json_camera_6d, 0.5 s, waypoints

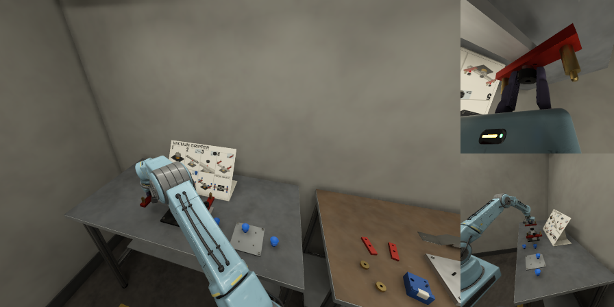R -410 201 898, -28 69 67, -67 36 -65, 28. Base. Camera 747, 0 -87 -50
{"arm": {"position": [-0.410, 0.201, 0.898], "rotation": [0.688, 0.632, -0.356, -0.669, 0.362, -0.649], "gripper": 0.028}, "base": [0.000, 0.000, 0.000]}

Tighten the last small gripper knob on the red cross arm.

{"arm": {"position": [-0.409, 0.200, 0.901], "rotation": [0.560, 0.687, -0.464, -0.799, 0.298, -0.522], "gripper": 0.000}, "base": [0.000, 0.000, 0.000]}
